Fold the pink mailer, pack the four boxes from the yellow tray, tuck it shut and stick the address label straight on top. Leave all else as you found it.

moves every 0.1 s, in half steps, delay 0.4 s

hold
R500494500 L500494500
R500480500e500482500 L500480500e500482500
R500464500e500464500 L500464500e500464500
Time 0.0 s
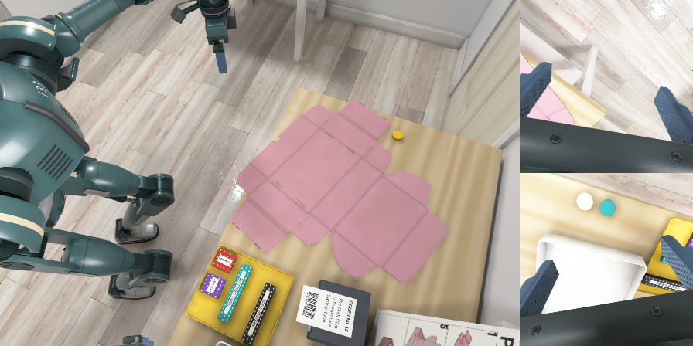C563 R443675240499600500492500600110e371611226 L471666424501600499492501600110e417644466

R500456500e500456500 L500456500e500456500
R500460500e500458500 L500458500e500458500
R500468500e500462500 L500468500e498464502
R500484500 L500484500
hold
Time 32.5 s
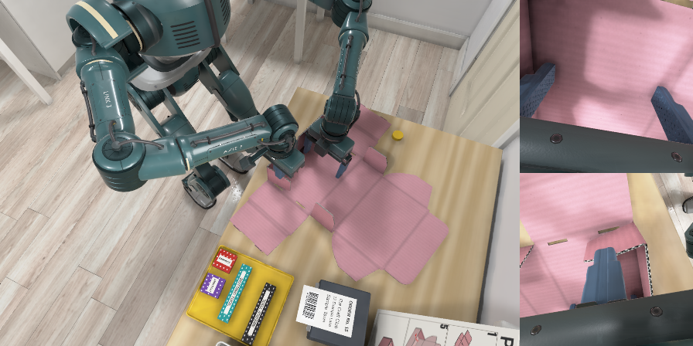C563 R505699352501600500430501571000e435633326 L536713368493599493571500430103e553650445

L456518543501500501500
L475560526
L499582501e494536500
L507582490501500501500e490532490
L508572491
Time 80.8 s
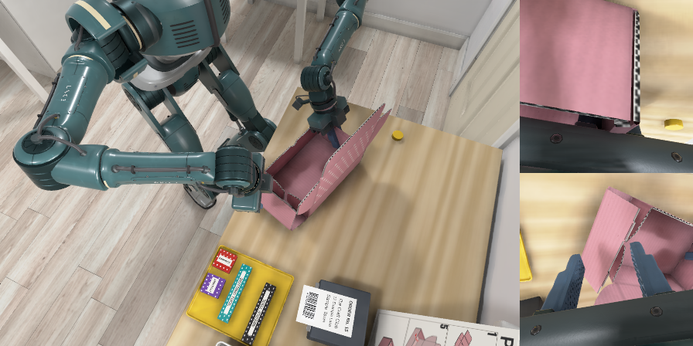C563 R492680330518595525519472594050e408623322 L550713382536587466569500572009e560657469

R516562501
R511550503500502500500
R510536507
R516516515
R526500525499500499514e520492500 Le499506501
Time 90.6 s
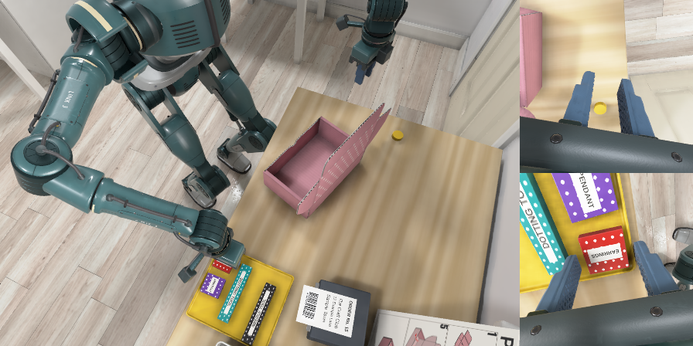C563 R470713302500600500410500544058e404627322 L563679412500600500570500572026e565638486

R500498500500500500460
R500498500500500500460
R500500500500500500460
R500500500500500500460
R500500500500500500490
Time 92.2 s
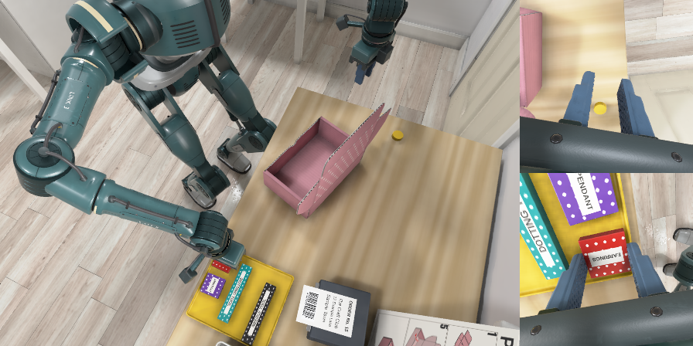C563 R470714303500600500410500544044e405628322 L563679412500600500570500572026e565638486

R571458585500514500500e554470502
R581476597501516501500e572478503
R583484599501516499500e579480507
R585492599501516499500e588484512
R588496599501514499500e595488519
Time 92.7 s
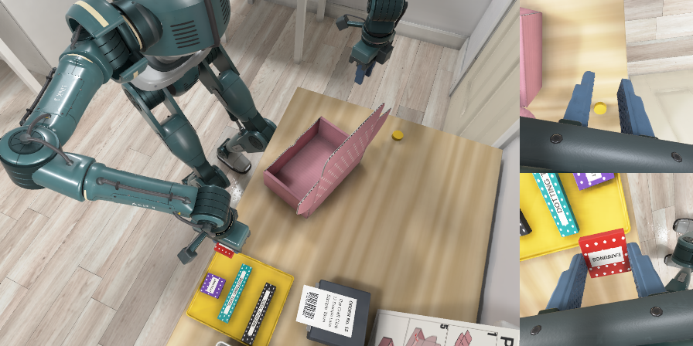C563 R476695309500600500412501547044e404621323 L563679412500600500570500572026e565638486

R588500596501514499500e600492526
R588500593501516499500e598494533
R590502594501516499500e601500542
R587502594501514499500e597502549
R578502586501508499500
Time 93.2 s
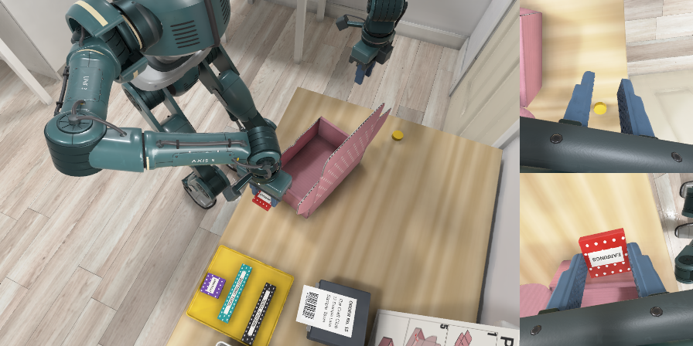C563 R498691336500600500420500560044e427616326 L563679412500600500570500572026e565638486

R569502575
R555502558
R540500542
R522500521
hold
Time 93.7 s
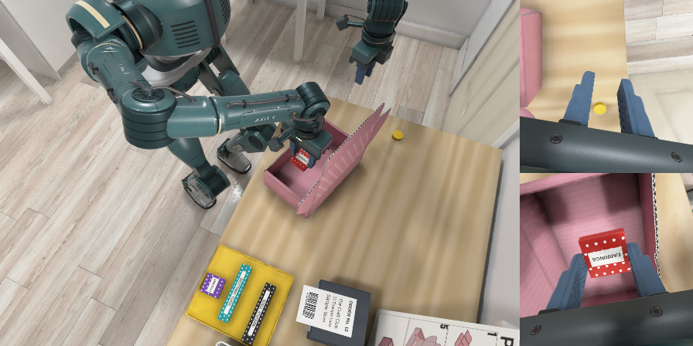C563 R521692361500600500428500569044e453616337 L563679412500600500570500572026e565638486

R500500500
hold
R500504500
R499530499e506508503
R499558499
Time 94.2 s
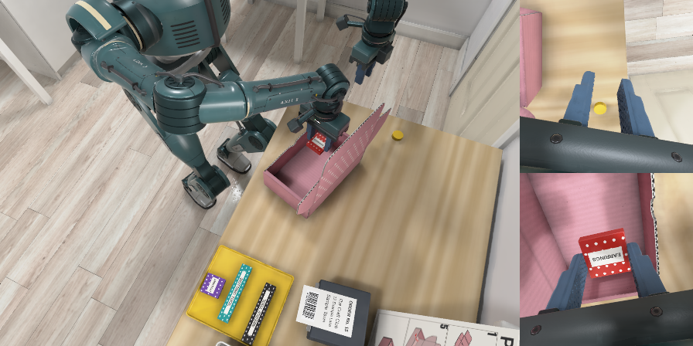C563 R530692370500600500428500569044e463618344 L563679412500600500570500572026e565638486

R500576500
R501580499
R499568499
R500548500
R500528500e504508504
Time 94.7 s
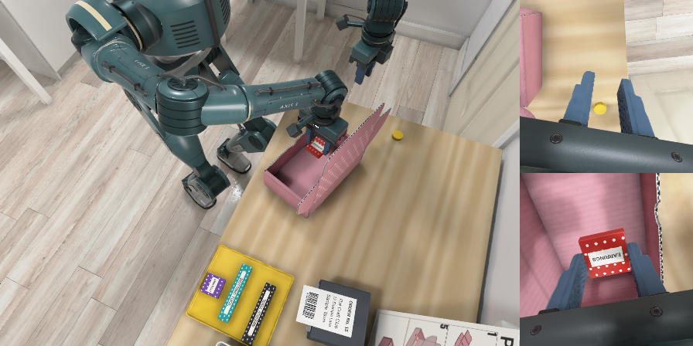C563 R530698370500600500428500569044e464621345 L563679412500600500570500572026e565638486

R500514500500500500511
R501504499
hold
hold
R500494500
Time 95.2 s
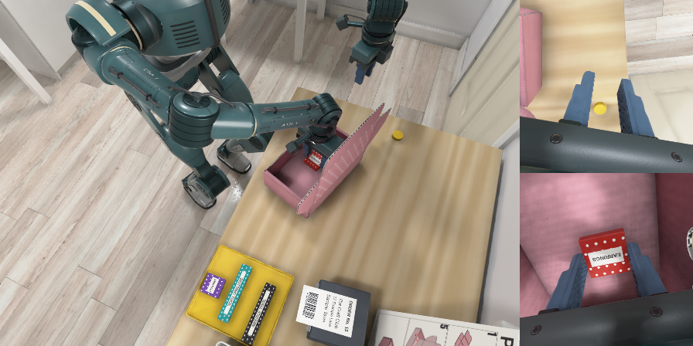C563 R530714370500600501428500569044e466630345 L563679412500600500570500572026e565638486

R500472500
R499446499
R497420497
R491408492e477446489
R468420467e458448474
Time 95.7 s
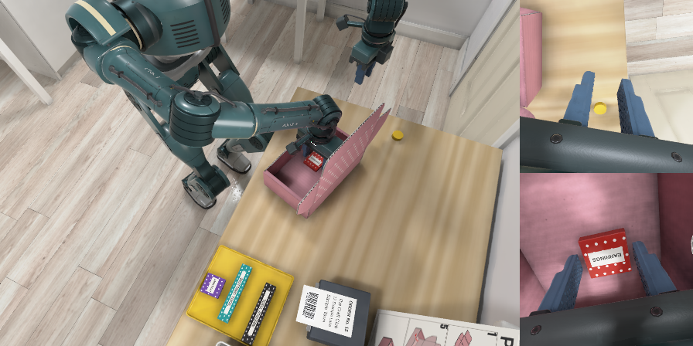C563 R530714370500600500428500569055e466629346 L563679412500600500570500572026e565637486

R442444439499504501504e434460456
R425472419500520500500e418476446
R419490411500534500500e411486448
R418500410501542501500e410490455
R415502410501544501500e409492462
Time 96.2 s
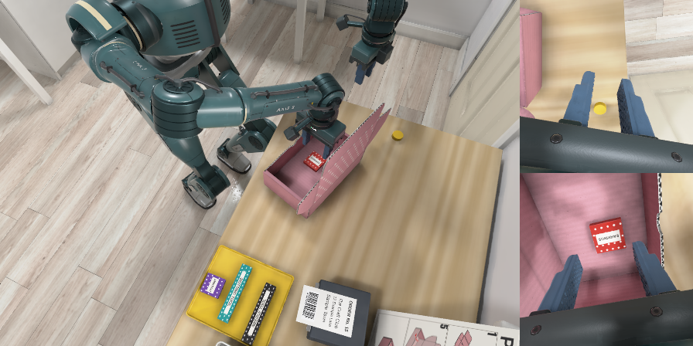C563 R527695367500600500428500569055e460618342 L563679412500600500570500572026e565638486

R415500410500544500500
R418502410499544501500
R420506407500544503500
R422514405501544501500e423508487
R426520404500544500500
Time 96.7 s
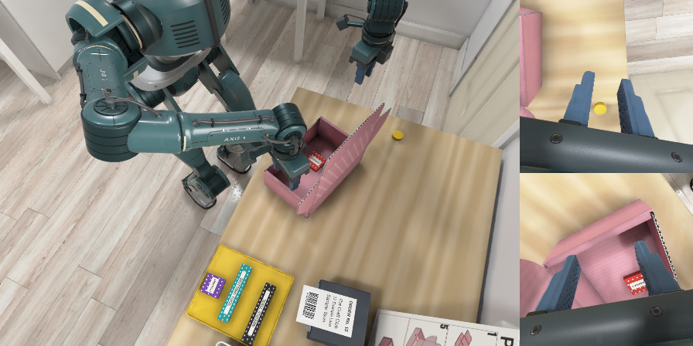C563 R506691344501600500452500588059e436613329 L563679412500600500570500572026e565638486

R430522402499544501500
R432526401499544501500e446536493
R433526402500544500500
R439524411500540500500
R448520422499534501500
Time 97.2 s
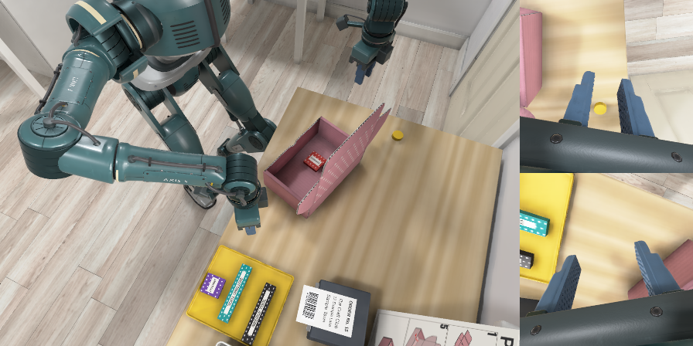C563 R484693319501600500491500600059e413616324 L563679412500600500570500572026e565638486

R458516440499526501500
R469512457499520499500
R484506476
R494502492500504500500
hold
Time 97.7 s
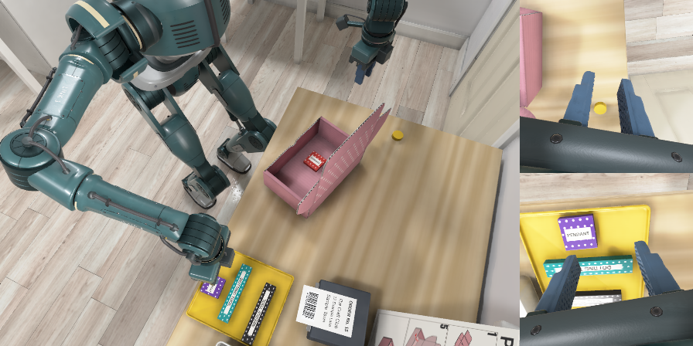C563 R468700294500600501529500596059e402624322 L563679412500600500570500572026e565638486

hold
R503518500
R504536501e513506498
R503548500
R503548500
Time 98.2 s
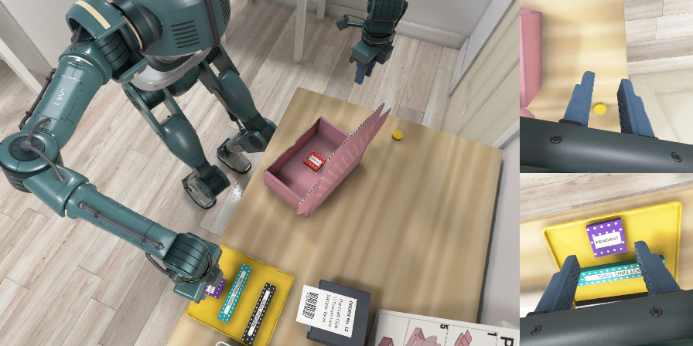C563 R463702288500600501539499592059e400625322 L563679412500600500570500572026e565638486

R501540501
R500528500
R500516500
R500508500
hold
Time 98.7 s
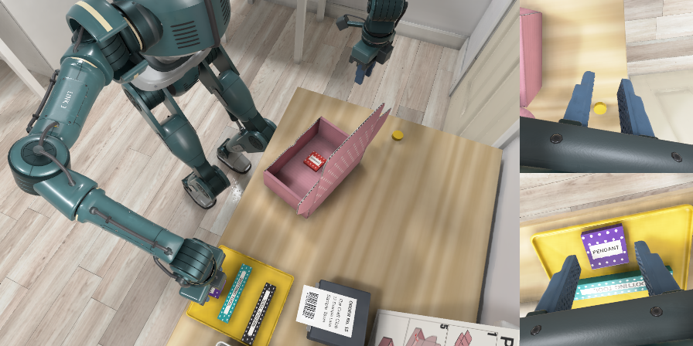C563 R464711288500600500539499592059e403628322 L563679412500600500570500572026e565638486

hold
R500500500500500500460
R500500500500500500460
R500500500500500500460
R500500500500500500460
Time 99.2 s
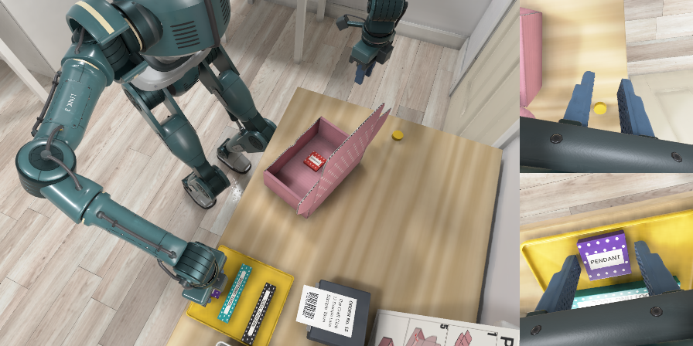C563 R464715288500600500539500592059e404630322 L563679412500600500570500572026e565638486

R500500500500500500490
R500500500500500500490
R500500500500500500490
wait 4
R500472500
R503442503
R509418514499490501500e489466503
R520414531499476501500e493462504
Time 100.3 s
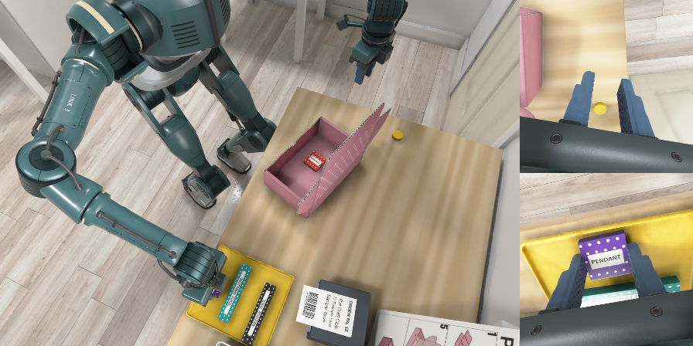C563 R464715288500600500539500592044e404630322 L563679412500600500570500572026e565638486

R542434563500460500500e504466504
R561462589501448501500e523474502
R568478602501444501500e538480501
R571484605500442500500
R573486606500442500500
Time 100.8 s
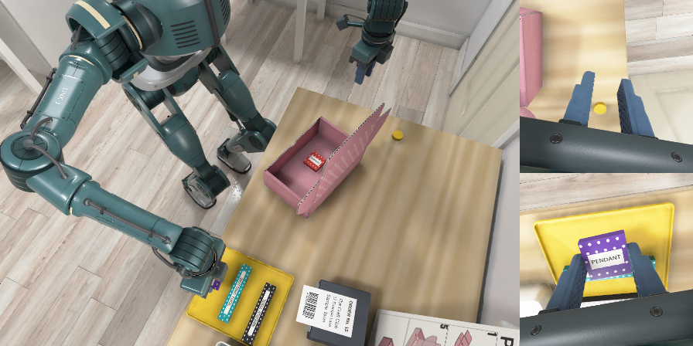C563 R466700291500600499531501595044e401623322 L563679412500600500570500572026e565638486

R574488605501442501500e567484506
R577492602503444500500e577486510
R581496600501444499500e584494514
R583500596500442500500e589500519
R584502592500446500500e594502526
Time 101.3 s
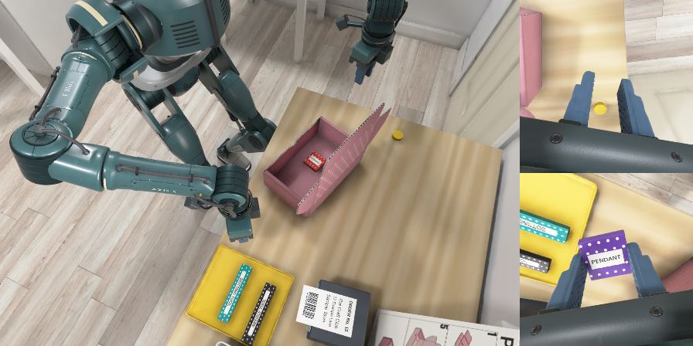C563 R484692318500600499479501598044e412618323 L563679412500600500570500572026e565638486

R578502583501466499500e587502531
R568504574e573504531
R553502557e559504529
R539502543500500500500
R522500524
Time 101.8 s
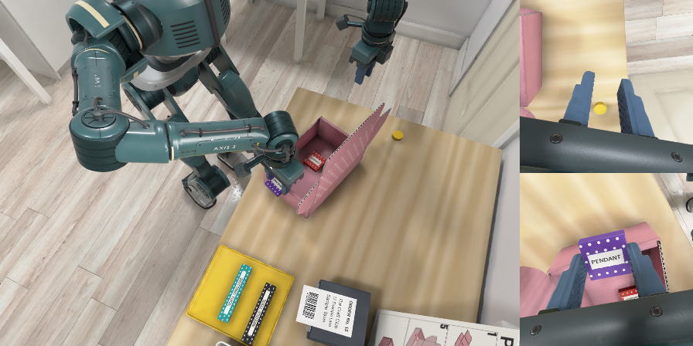C563 R506691344499600500432500574044e436617328 L563679412500600500570500572026e565638486

hold
hold
hold
R499532499
R499564499
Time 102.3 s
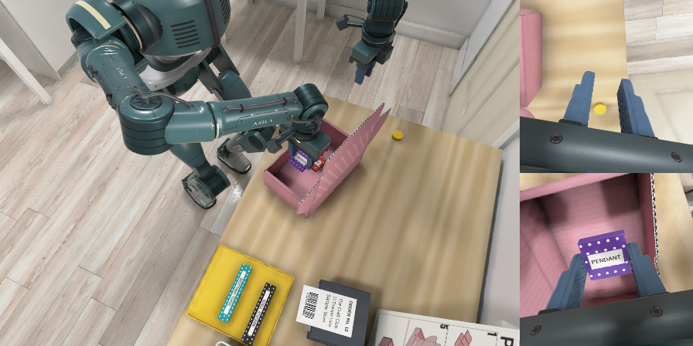C563 R519692358499600500428500569044e450618335 L563679412500600500570500572026e565638486

R499582499e511540500
R501582499e516540504
R500570500e513534504
R500552500
R500530500
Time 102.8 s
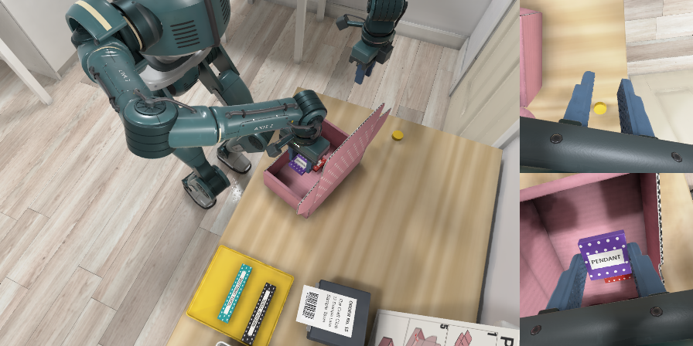C563 R518699358499600500428499570044e451621334 L563679412500600500570500572026e565638486

R500514500499500499511
hold
R500502500
hold
R500494500
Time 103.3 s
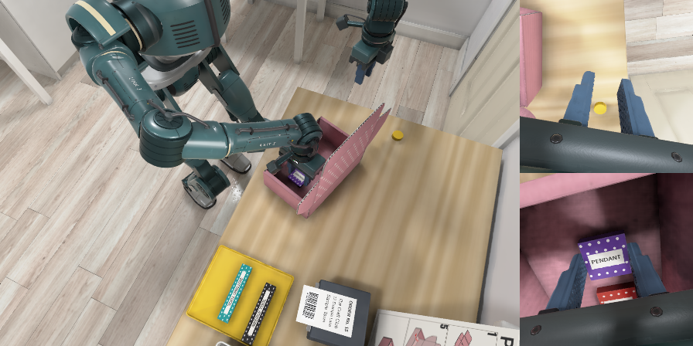C563 R518715358500600500428500570044e454630335 L563679412500600500570500572026e565638486

R500470500
R500442500
R497414497
R488400489501498501484e472442492
R461416460501496501500
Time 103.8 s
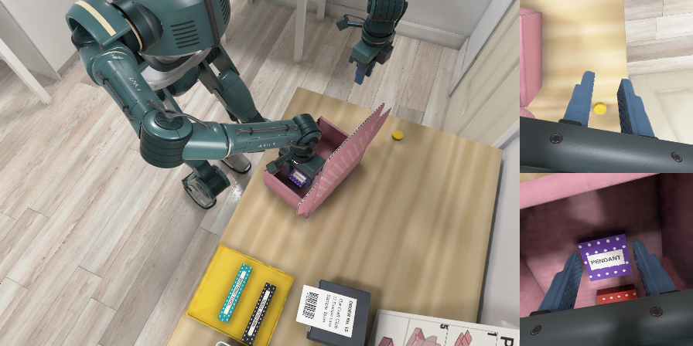C563 R518715358500600500428500570055e454630335 L563679412500600500570500572026e565638486

R435446429500494500500
R418476410500490500500
R413494403500486500500e397498465
R415502398499484501500e403504474
R420506395500484503500e413514480
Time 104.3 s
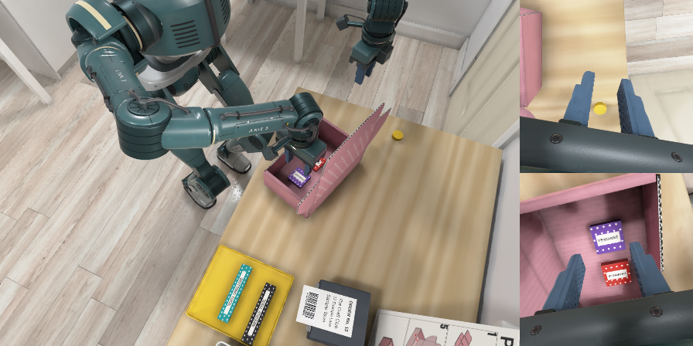C563 R515694354500600500427500569044e446618332 L563679412500600500570500572026e565638486

R434518387500484503500e435520487
R448524381499484501500e455520492
R457528378499484501500e472522495
R459528378499484501500e487524496
R464526390500486500500e497522497
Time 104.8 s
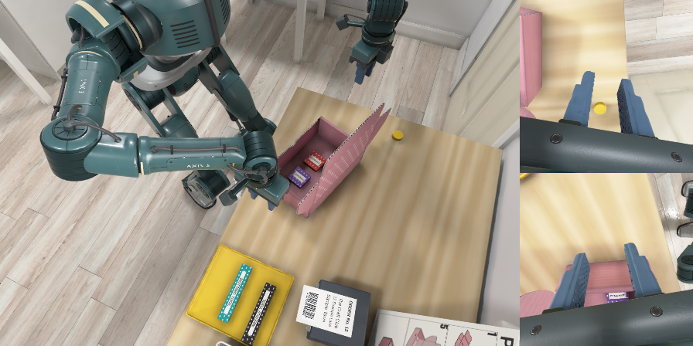C563 R493691328501600500419500559039e420619324 L563679412500600500570500572026e565638486

R470522404499488499500
R476518424497490500500
R483514445499492501500
R492506470
R498502490
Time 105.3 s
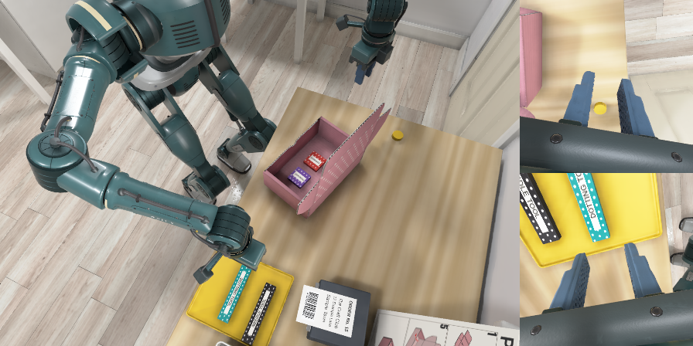C563 R481699296500600501412500547039e413625322 L563679412500600500570500572026e565638486

hold
hold
R503518500
R501536499
R501550499
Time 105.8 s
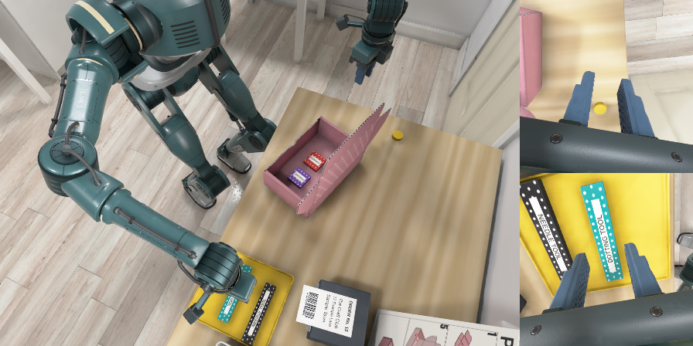C563 R477701283500600501409500542039e415628322 L563679412500600500570500572026e565638486

R501550499
R501540501
R501528501
R500516500
hold
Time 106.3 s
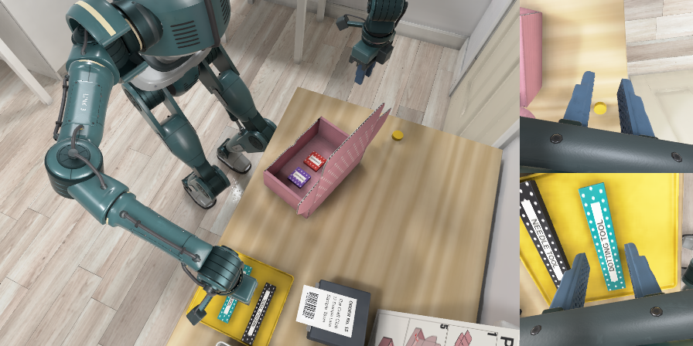C563 R477708283500600500409500542039e417632322 L563679412500600500570500572026e565638486

R500502500
R500502500500500500461
Re503492500
hold
hold
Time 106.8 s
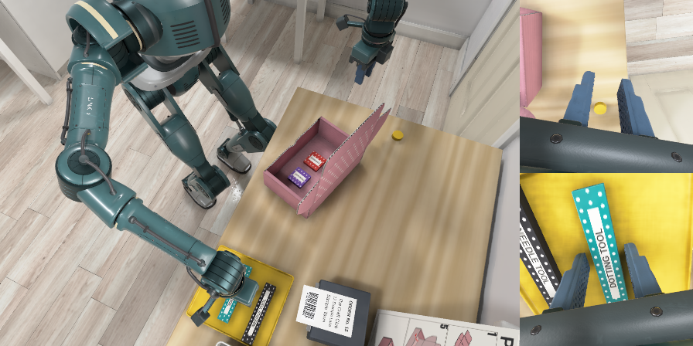C563 R477715283500600500409500542039e418635322 L563679412500600500570500572026e565638486

hold
hold
hold
hold
R500474500
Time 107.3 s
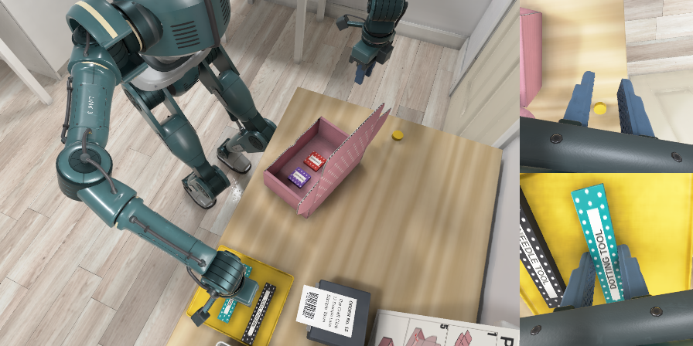C563 R477715283500600500409500542025e418634322 L563679412500600500570500572026e565638486

R501444501
R504422513500502500500
R509416531500506500500
R518432562500510500500e482458502
R530456593500512500500e489464503
R535476608500514500500e497474503
R536484612503514500500e507478504
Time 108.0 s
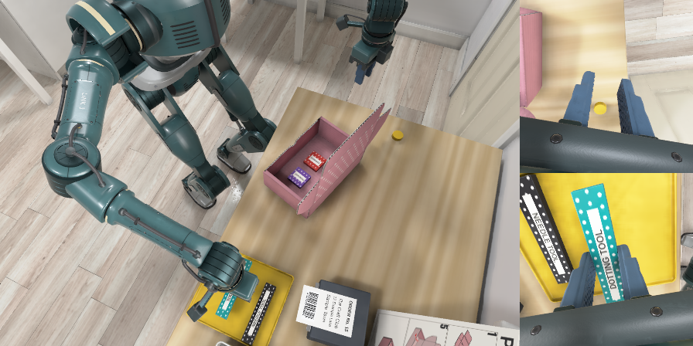C563 R478703285500600500410500543025e416630322 L563679412500600500570500572026e565638486

R538488614503514500500
R540488614503514500500
R550490609501514499500
R561494603501514499500e568482513
R571500596501514501500
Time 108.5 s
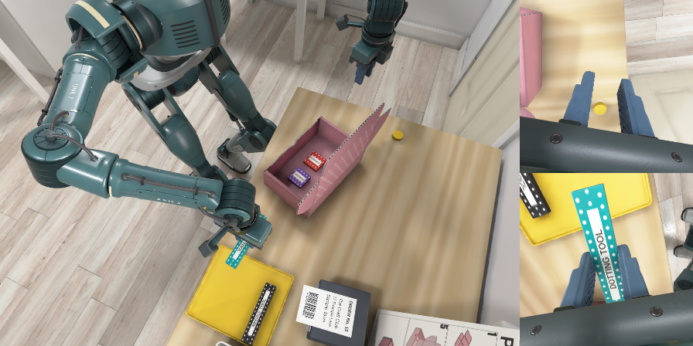C563 R486693311500600500415500553025e413621323 L563679412500600500570500572026e565638486

R578500592501514501500
R581502589501514499500
R581502586501512499500e588498538
R574502579501508499500e583500541
R565502568e570502540
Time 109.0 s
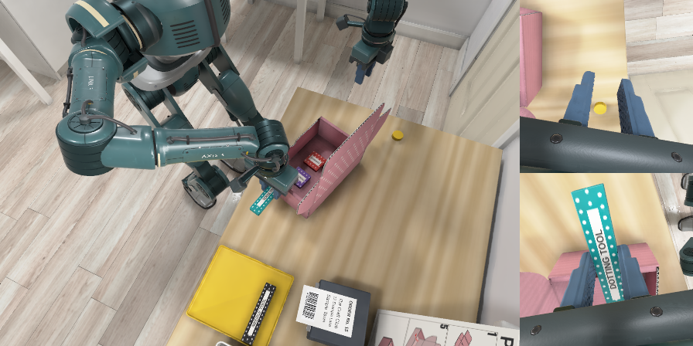C563 R502691339499600500423500564025e428617325 L563679412500600500570500572026e565638486

R549502553
R538502539
R522500521
hold
hold
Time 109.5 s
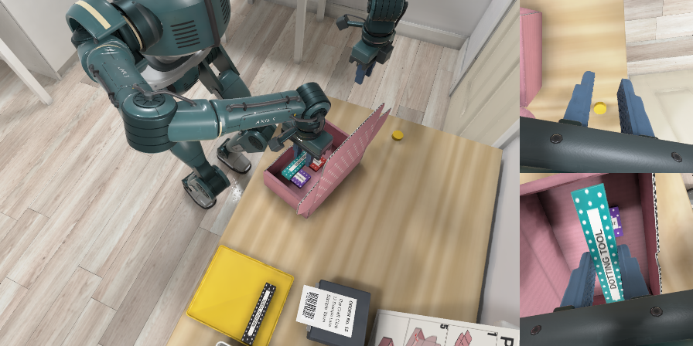C563 R521692360500600500428499570025e451617336 L563679412500600500570500572026e565638486

hold
hold
R500528500
R499556499
R499572499
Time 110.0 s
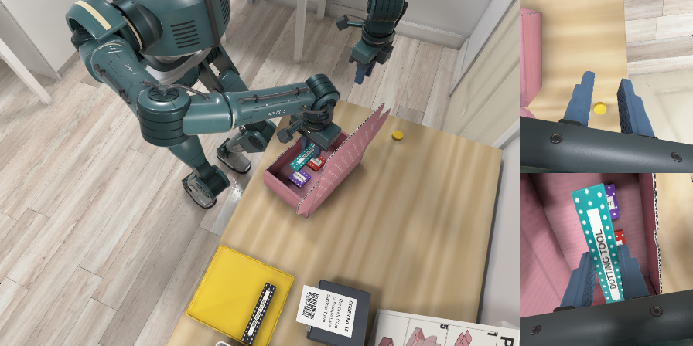C563 R525692364500600500428500570025e457618339 L563679412500600500570500572026e565638486

R500572500e513534504
R499562501e511526505
R500544500
R500526500
R500512500499500499511
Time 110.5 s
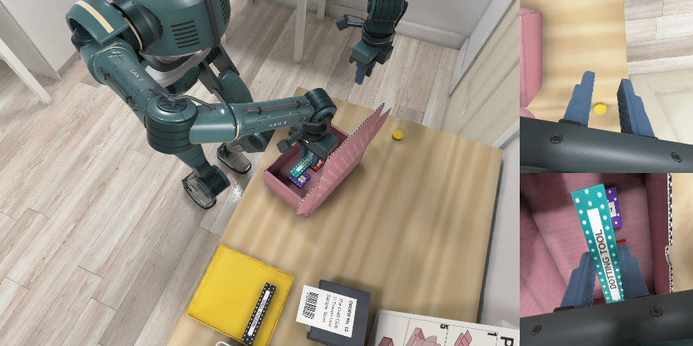C563 R525704364500600500428499570025e458624339 L563679412500600500570500572026e565638486

R500506500
hold
R500500500
R500494500
R500470500
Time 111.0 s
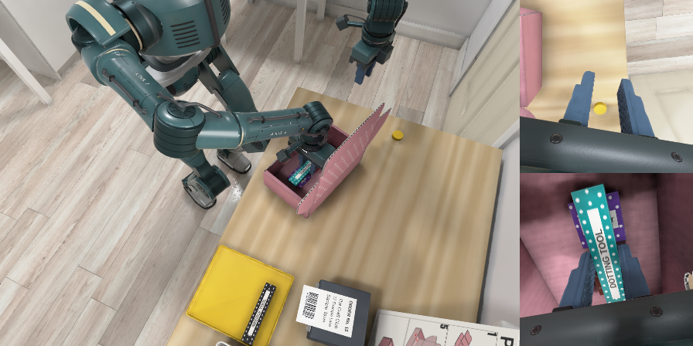C563 R525713364500600500428500570031e460629340 L563679412500600500570500572026e565638486

R499442499
R493416493
R483404481501500501503e469444486
R455428451501498501500e443454470
R428462422500496500500e414474454
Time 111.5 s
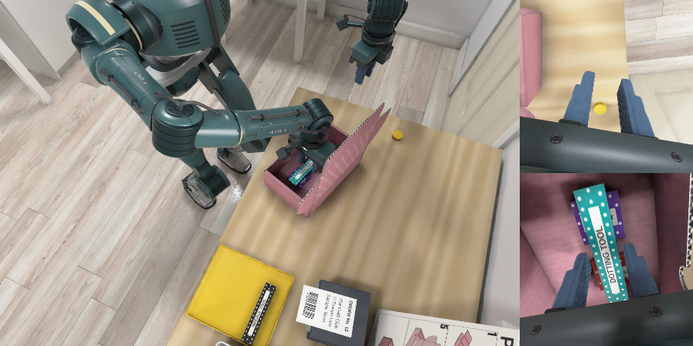C563 R525709364500600500428500570036e459628339 L563679412500600500570500572026e565638486

R412488407500492500500e399490450
R409496401499488501500e397498457
R410500400499486501500e400506465
R416504400500488503500e406510474
R437510389500488503500e430516483
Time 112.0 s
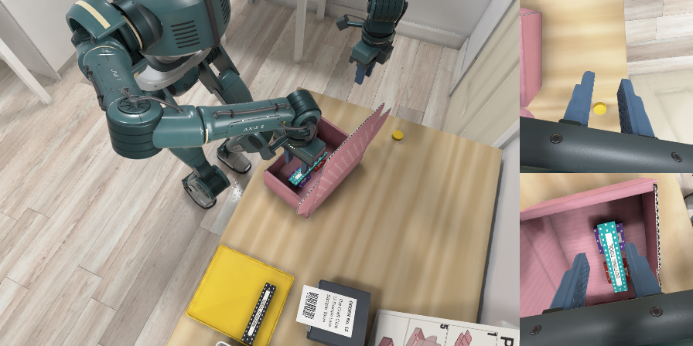C563 R513691351501600500427501568039e446617332 L563679412500600500570500572026e565638486

R461516379500486500500e457520490
R481522373499486501500
R492522370499486501500
R499524371499486501500
R502524374497488500500
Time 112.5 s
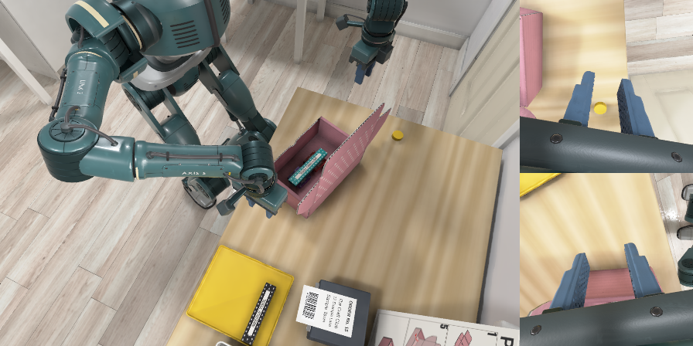C563 R493692323500600500419500559039e421619324 L563679412500600500570500572026e565638486

R502522385497488500500
R504518401499490499500
R504516421499492499500
R504512441497494500500
R504506467497496500500
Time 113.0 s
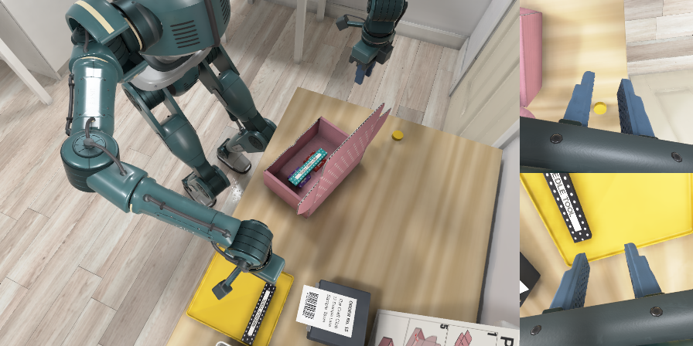C563 R491698288500600500412499548039e425627323 L563679412500600500570500572026e565638486

hold
hold
hold
R503500500
hold
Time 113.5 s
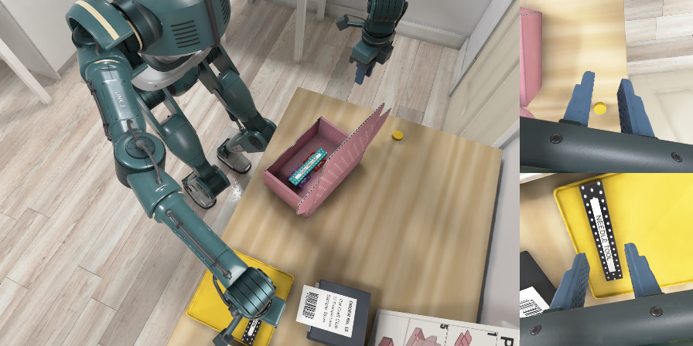C563 R490702272500600500410500543039e441636328 L563679412500600500570500572026e565638486

R500508500
R501526499
R501542499
R501552499
R501546499
R500536500e536534523
